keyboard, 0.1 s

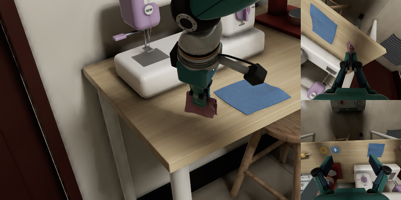R 388 225 681, 0 100 0, -88 0 -47, 96. L 47 374 566, 2 91 42, -54 37 -76, 4. Camera 1214, -7 54 84, 99 13 0

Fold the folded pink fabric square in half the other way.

L> a1 w2 k4 e3 j1 x3
